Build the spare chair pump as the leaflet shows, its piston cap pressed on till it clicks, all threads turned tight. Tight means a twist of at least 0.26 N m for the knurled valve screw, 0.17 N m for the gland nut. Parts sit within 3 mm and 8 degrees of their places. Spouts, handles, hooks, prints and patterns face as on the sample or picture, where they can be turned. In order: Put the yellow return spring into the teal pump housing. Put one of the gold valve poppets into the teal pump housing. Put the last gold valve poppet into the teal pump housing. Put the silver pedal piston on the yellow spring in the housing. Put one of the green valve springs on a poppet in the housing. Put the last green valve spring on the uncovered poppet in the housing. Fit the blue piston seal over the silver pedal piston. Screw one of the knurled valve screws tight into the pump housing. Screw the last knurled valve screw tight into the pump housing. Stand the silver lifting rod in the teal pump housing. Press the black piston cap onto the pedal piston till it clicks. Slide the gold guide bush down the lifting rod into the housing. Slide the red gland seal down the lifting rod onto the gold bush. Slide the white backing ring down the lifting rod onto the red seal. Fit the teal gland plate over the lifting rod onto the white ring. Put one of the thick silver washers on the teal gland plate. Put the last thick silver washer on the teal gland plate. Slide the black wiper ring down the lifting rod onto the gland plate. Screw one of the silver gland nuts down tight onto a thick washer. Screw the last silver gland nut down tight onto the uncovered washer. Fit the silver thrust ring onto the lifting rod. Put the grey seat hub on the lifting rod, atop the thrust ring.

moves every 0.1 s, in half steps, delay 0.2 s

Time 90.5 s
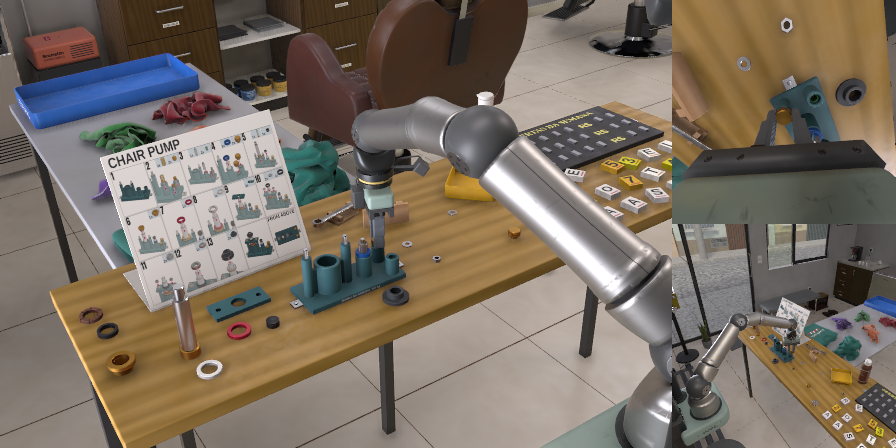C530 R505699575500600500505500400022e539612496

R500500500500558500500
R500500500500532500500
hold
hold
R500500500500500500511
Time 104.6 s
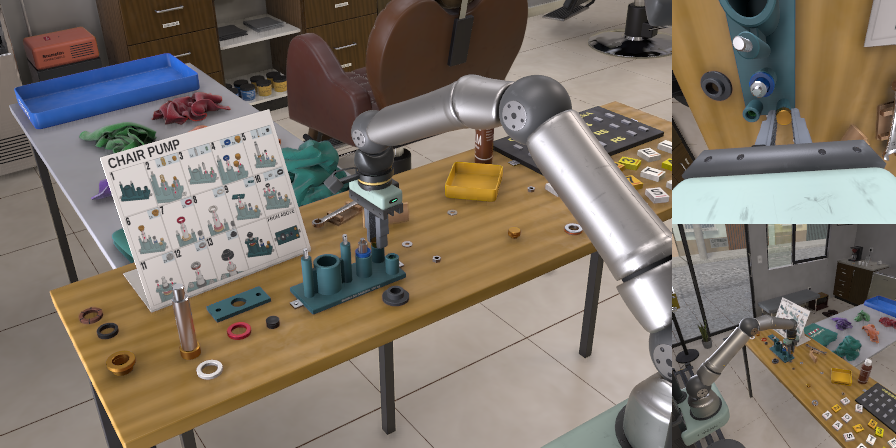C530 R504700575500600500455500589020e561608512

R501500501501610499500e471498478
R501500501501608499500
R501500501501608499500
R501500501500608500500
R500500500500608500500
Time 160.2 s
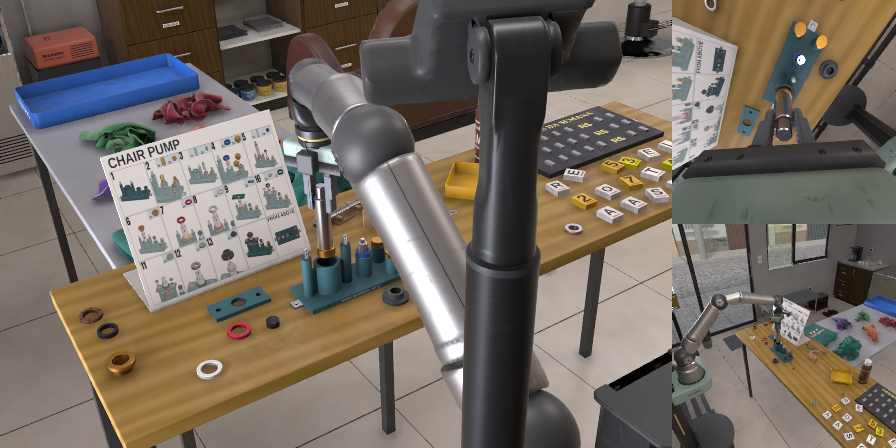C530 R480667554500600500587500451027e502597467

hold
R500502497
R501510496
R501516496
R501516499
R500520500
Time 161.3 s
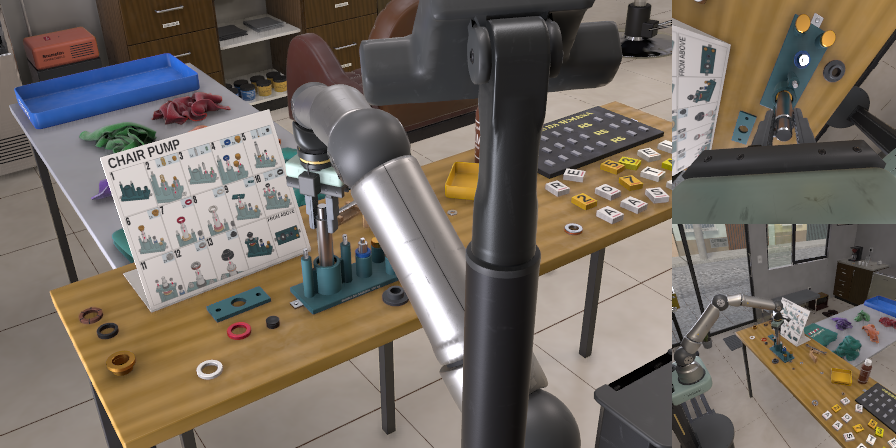C530 R480678554500600500587500451027e501599468

R501518499
R499510499
R499502499
hold
hold
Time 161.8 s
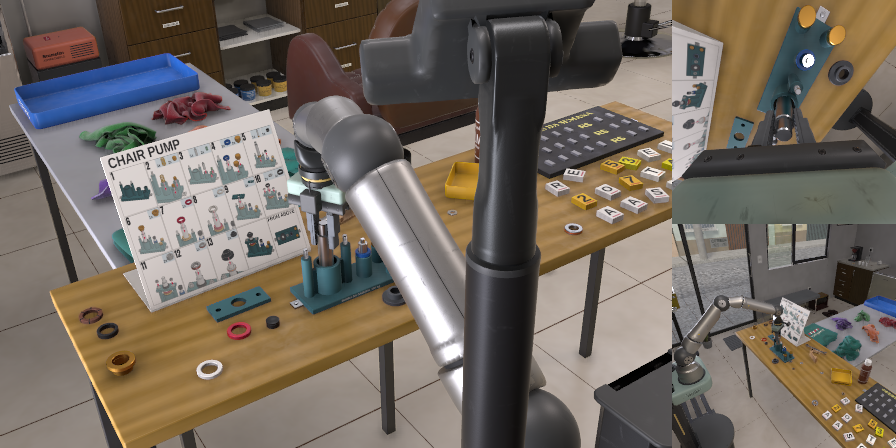C530 R480686554500600500587500451027e498601469

R501502499499500501510
hold
hold
hold
R500494500
R500486500
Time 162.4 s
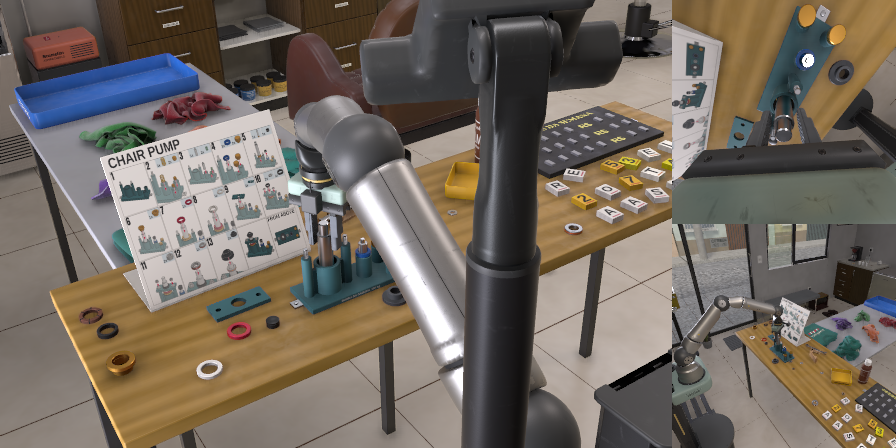C530 R480686554499600500587500451037e499601469

R500468500
R500448500
R491440492
R477446478
R460476464
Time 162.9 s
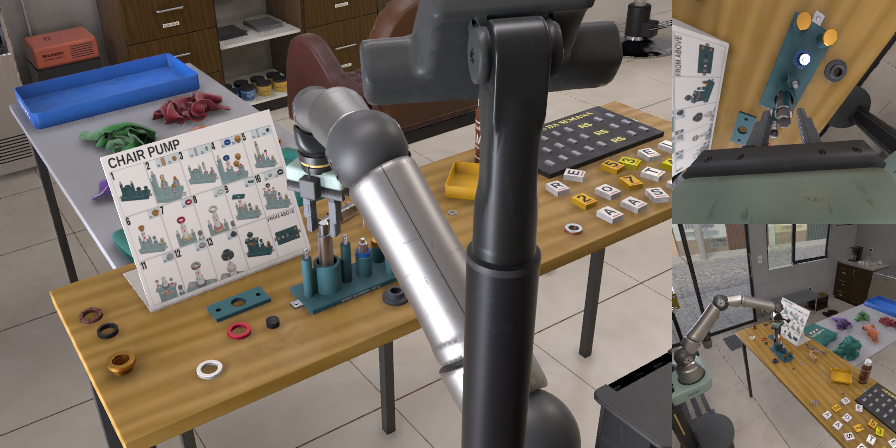C530 R480677554499600500587500451037e500599468

R449522452
R444556446500500500503
R442566445
R445568448
R446572452
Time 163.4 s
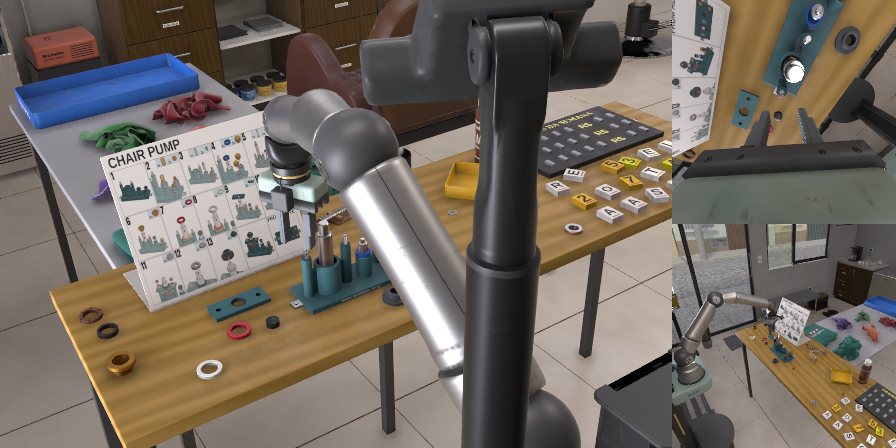C530 R468680542499600500587501451040e496596460

R457572461
R471566472
R484552485
R493536493
R497518497
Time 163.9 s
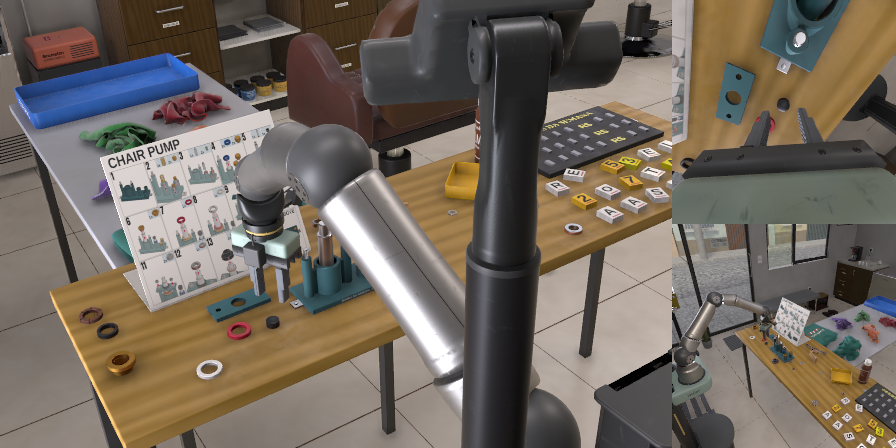C530 R456699531500600500587500451040e489599457

R500508500
hold
hold
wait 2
R500508500
R500518500501502499500
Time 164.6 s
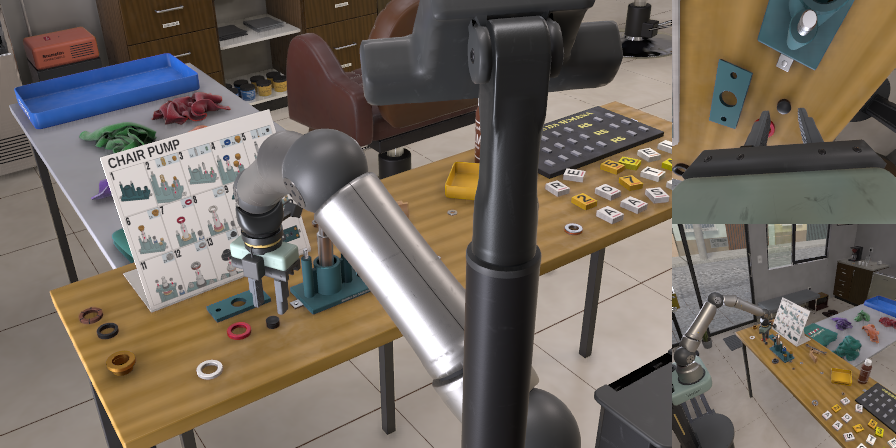C530 R456702531499600500587501451040e487601458

R499530499
R499536499500500500497e485518505
R500534500
R500524500
R500510500
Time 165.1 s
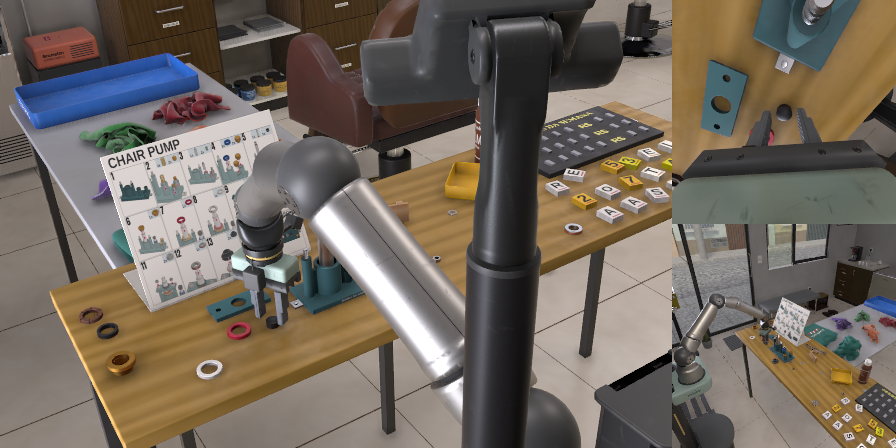C530 R455709531500600500587500450037e485603459

hold
hold
R500500500500500500463
hold
hold
hold
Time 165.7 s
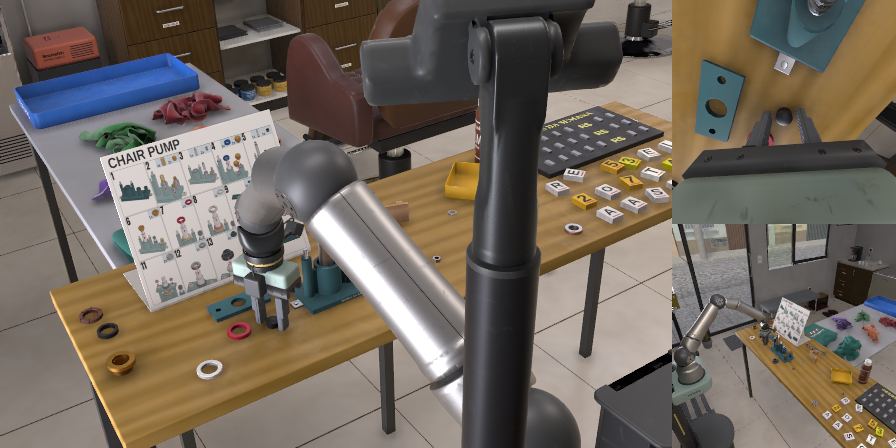C530 R455711531500600500587500450024e484605460

R500498500
R500490500
R500478500
R501456501
R506434506
R513416510
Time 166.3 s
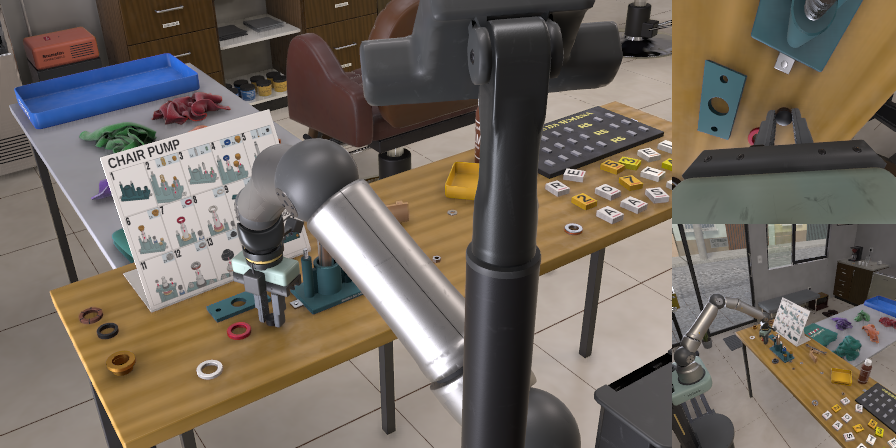C530 R455709531500600500587500450022e485604459

R520406516
R533404526
R543410533499500499500
R550420540
R558428547
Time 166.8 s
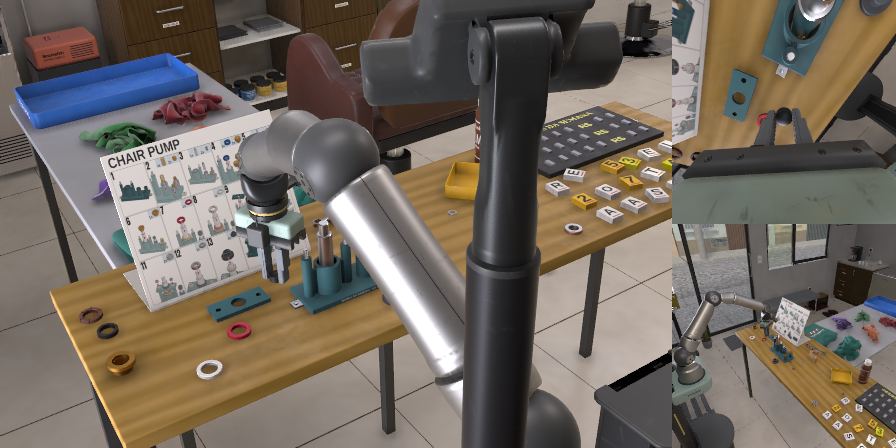C530 R460686535500600500587501450022e492596456

R568440554
R574454559
R578476563
R579496565
R575522560
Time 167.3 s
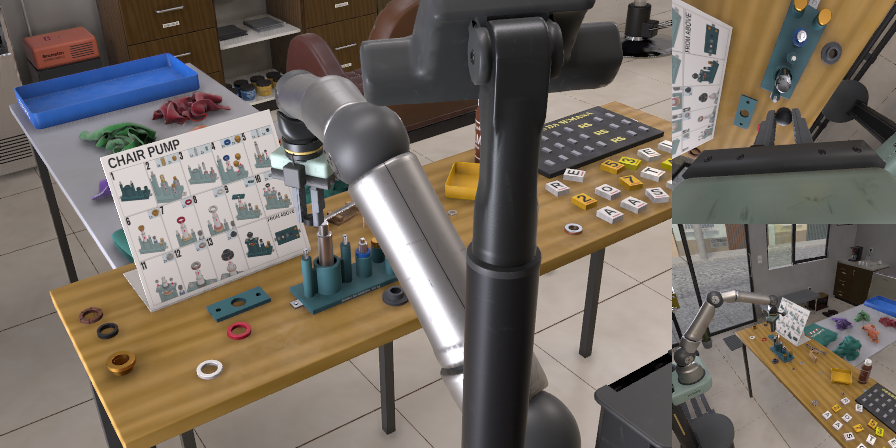C530 R477668548500600500587500450022e500594462

R565546554
R546560538
R526562522
R510546507
R503528503
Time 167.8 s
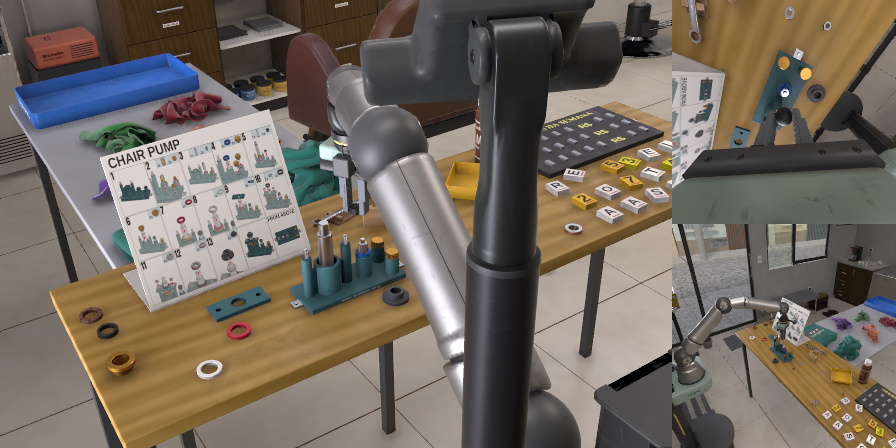C530 R496675563500600499587500450022e507602474

R500512500
R500506500
hold
hold
hold
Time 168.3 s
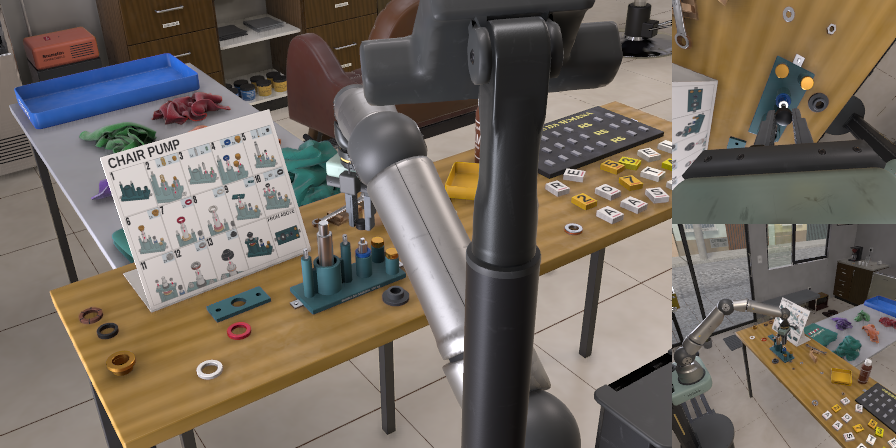C530 R497683564500600500587500450022e506604476

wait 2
R500510500
R500522500
R500530500
R500530500
R500526500
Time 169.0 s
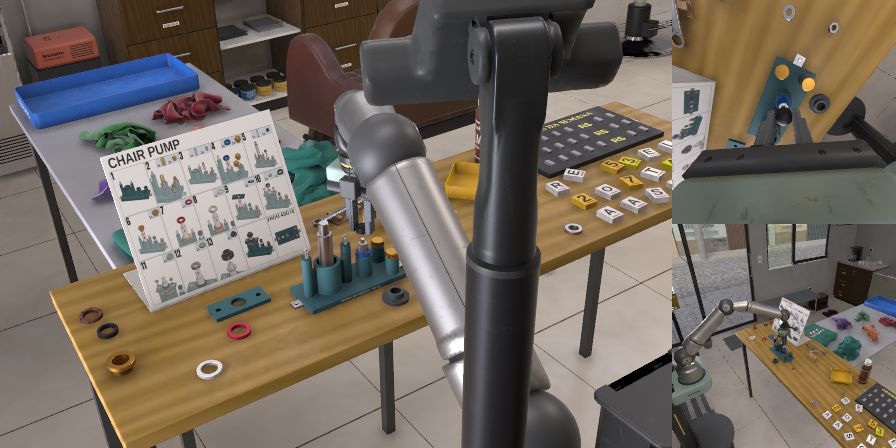C530 R497686564500600500587500450022e506604477

R500522500e490508502
R500520500
R500520500
R500528500
R500532500
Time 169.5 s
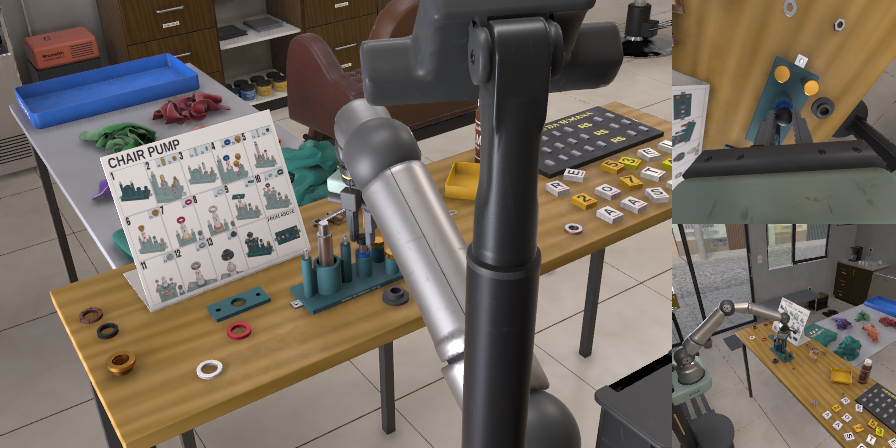C530 R497691564500600500587500450022e505606478

R500532500
R500532500
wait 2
R500524500
R500516500
R500508500
R500500500500500500510
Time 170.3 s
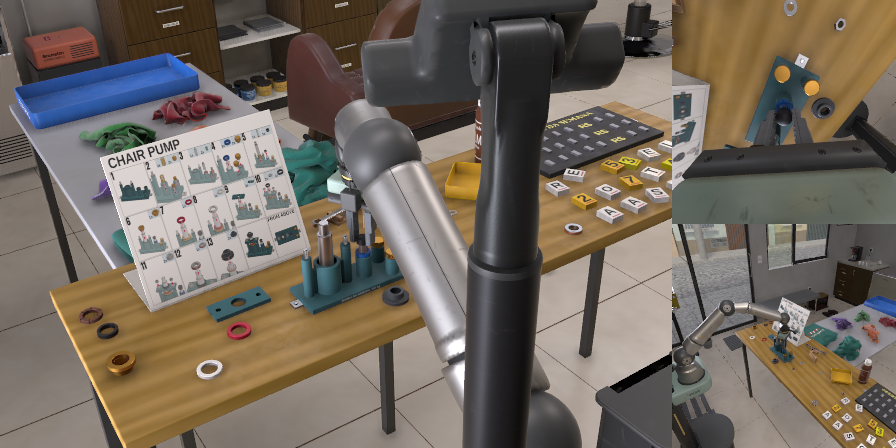C530 R497691564500600500587500450022e505606478

hold
R500498500
hold
R500498500
R500490500
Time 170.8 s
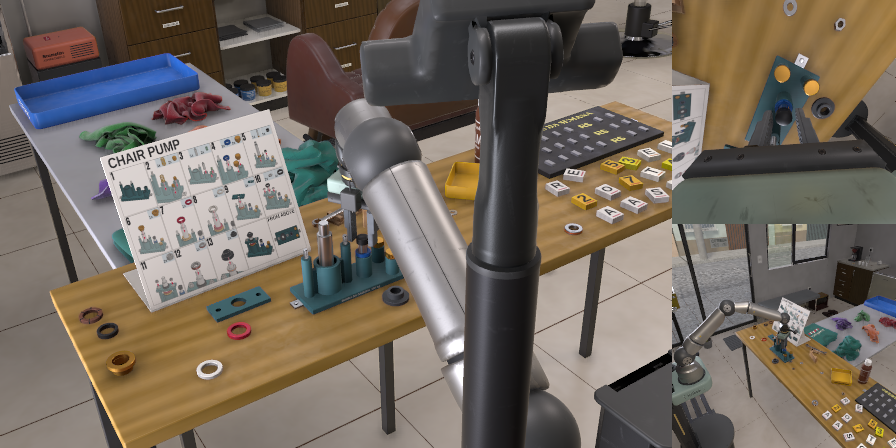C530 R497691564500600500587500450032e505606478

R499476499
R496454496
R490436493500500500504
R470424482500498500500
R448424470500496500504
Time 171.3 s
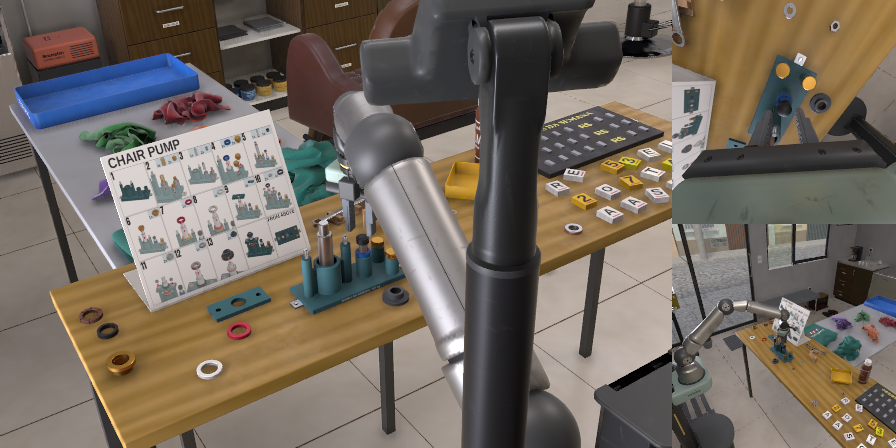C530 R497683563500600500587500450032e505604476

R428440459500494500500
R417460454500494500505
R410480450499494499500
R407492447499492499505
R405502446500492500500
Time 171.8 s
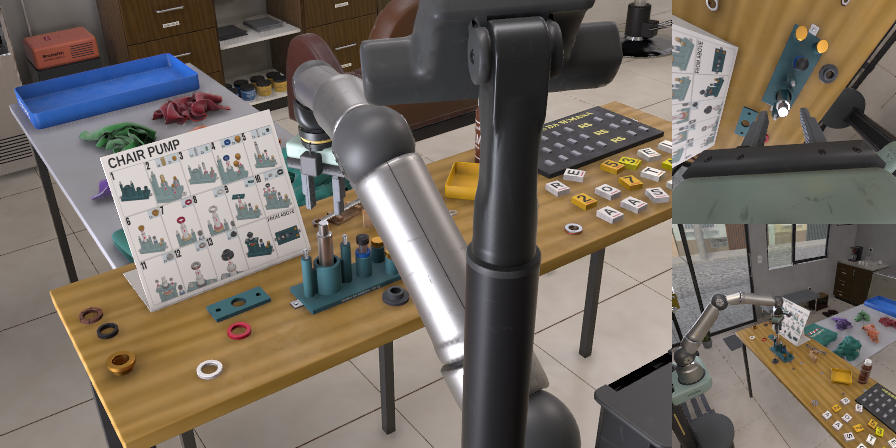C530 R479667554500600501589500454045e502598467

R405508446500494500503
R407514447500494500500
R408520449499492501503
R410524447499492501500e460514476
R410530450500494500500
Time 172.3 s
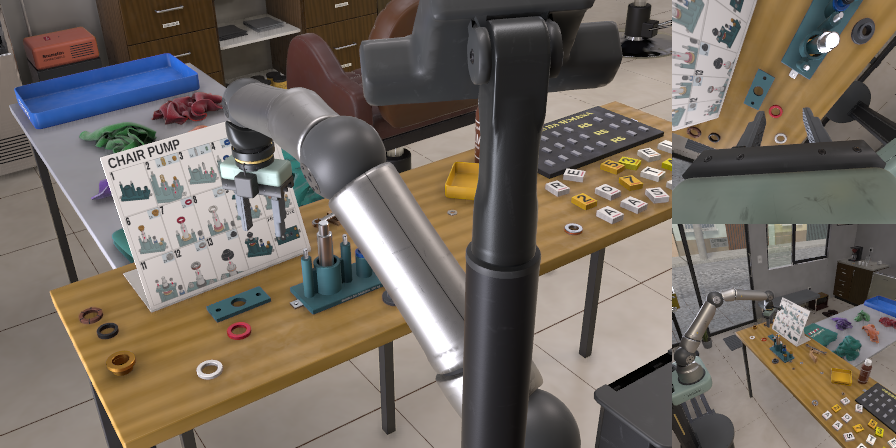C530 R453669539501600500592500460056e493597459

R410536450500494500500
R412538450500494500504
R412540450500494500500
R414544451501494501500
R417548454501494501500
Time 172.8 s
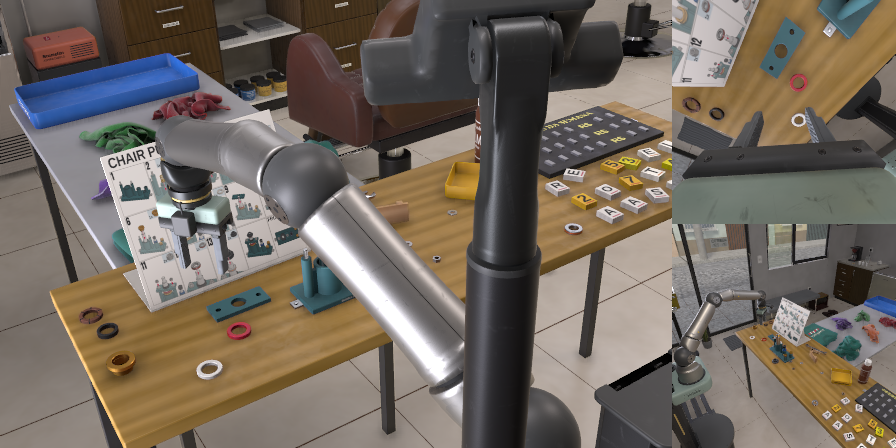C530 R428678525501600500594499466060e481603454

R417548451499494501503
R417550451499494501500
R421550455500494500500
R430548461500494500500
R444542469500496500500
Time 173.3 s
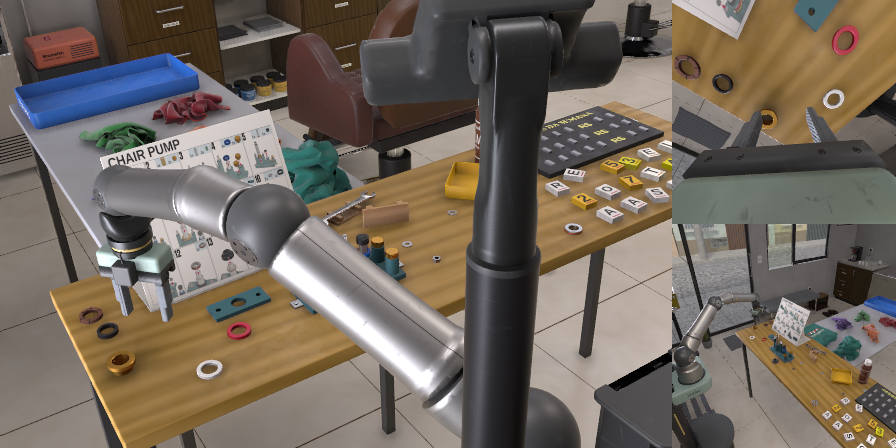C530 R405692512500600500596500471063e470614451

R466530481501496501500
R481522491
R494510497
R499504499
hold
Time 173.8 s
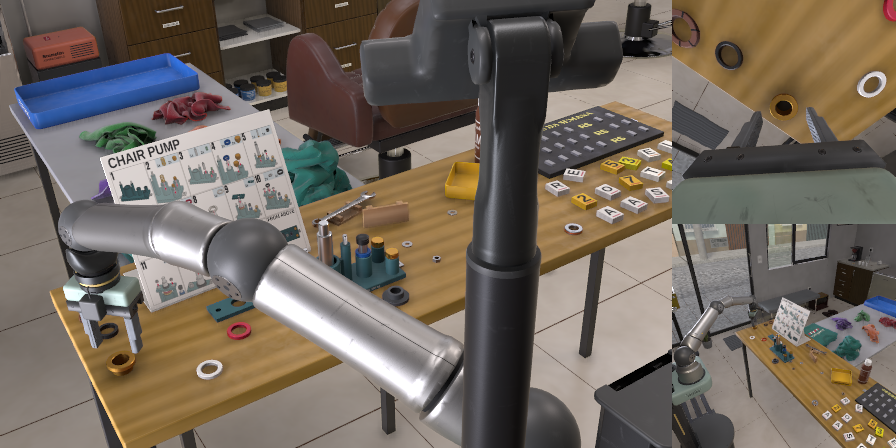C530 R394701506500600500597500475063e463625450

hold
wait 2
R500506500
R500514500
R500524500
R500532500499500499497
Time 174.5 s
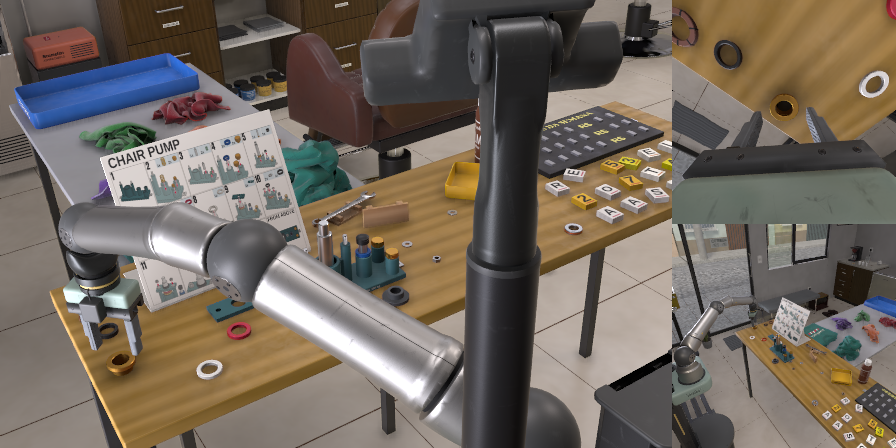C530 R394702506500600500597500475063e463625450

R500528500499500499497
R500518500
hold
hold
hold
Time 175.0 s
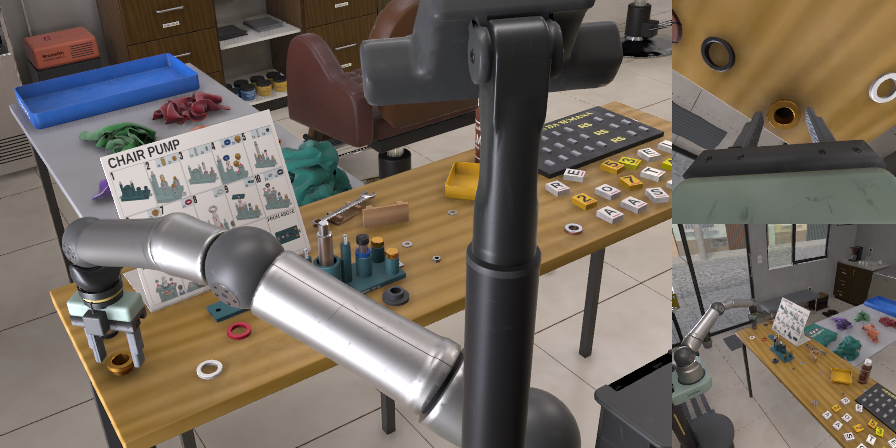C530 R394708506501600500597499475060e462628451

R500500500500500500460
R500500500500500500460
R500500500500500500490
R500500500500500500490
R500500500500500500490
R501490501
R504480504
R522464512
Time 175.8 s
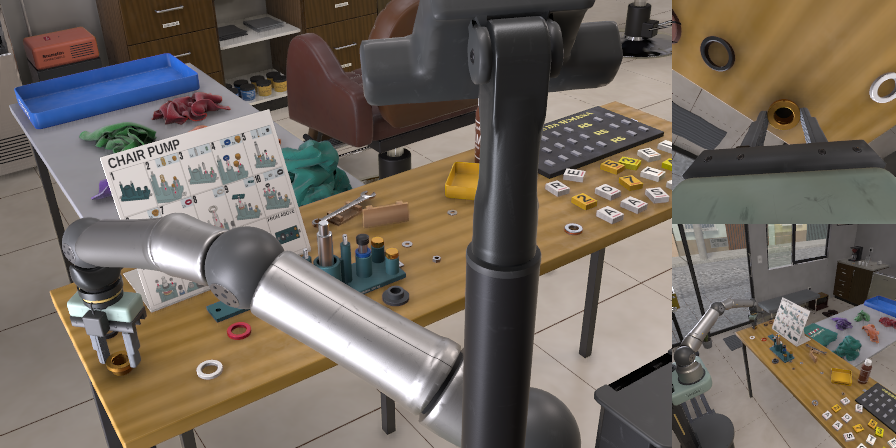C530 R394708506501600500597499475046e461628450

R537452522
R556442531
R567440537
R575438541
R575440543e538452503
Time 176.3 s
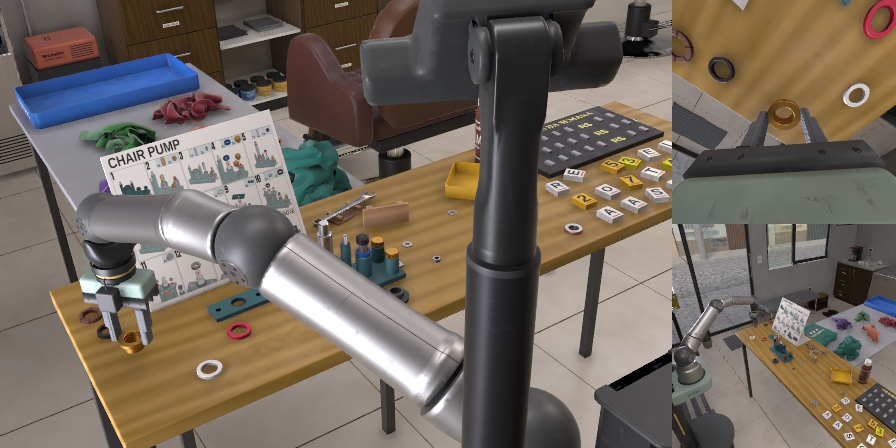C530 R401698510500600500597500475046e467619451

R575442543
R577442543
R579446545
R580450546
R582456548
